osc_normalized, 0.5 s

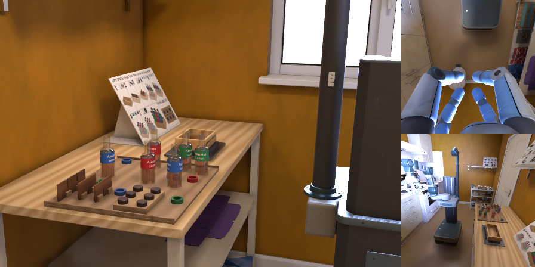R 470 -146 1154, 0 0 -100, 70 71 0, 31, tips 0 -25 158, 25 0 158, 0 25 158, -25 0 158. Base. Camera -1179 116 1331, 93 29 -25, 30 -95 1

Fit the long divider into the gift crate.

[0.000, 0.000, 0.000, 0.000, 0.000, 0.000, 0.62, 0.000, 0.000, 0.000, 0.000, 0.000, 0.000, 0.000, 0.000, 0.000, 0.000, 0.000, 0.000, 0.344, 0.051, 0.480]
